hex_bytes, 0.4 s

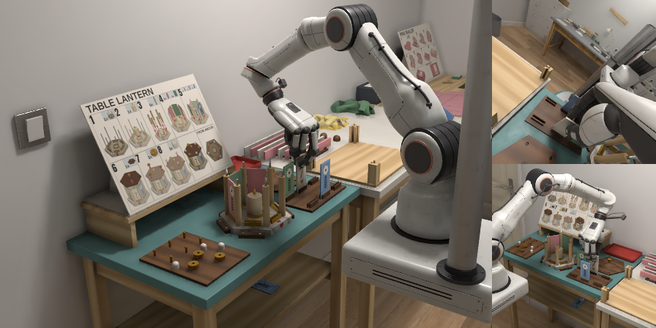R 145 611 1633, 0 100 0, 81 0 -58, 0, tips 22 56 176, 34 77 178, 9 77 177, -14 61 80, -31 59 75. Base. Camera 720, -1 35 94, 100 3 0

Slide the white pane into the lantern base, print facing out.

7FB8015EB800800800FFF800800800800800800800800800800800800800800800800800800
